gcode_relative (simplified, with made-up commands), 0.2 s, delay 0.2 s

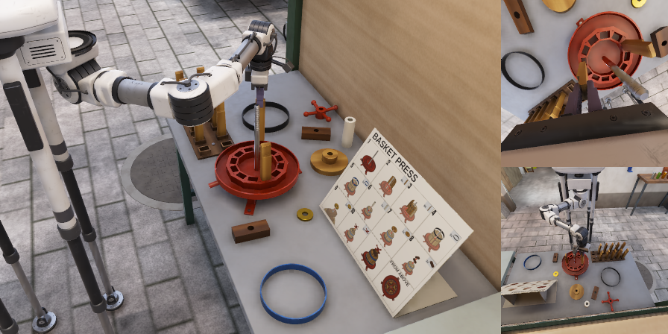R 740 -21 1002, 0 0 -100, -41 -91 0, 11. Base. Camera 292 -1204 1798, 25 72 -64, 94 -34 -1

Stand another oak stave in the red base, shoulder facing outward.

G91 G1 X0.4 Y-0.4 Z-12.5 A0.0 B0.0 C-0.3 S0.3
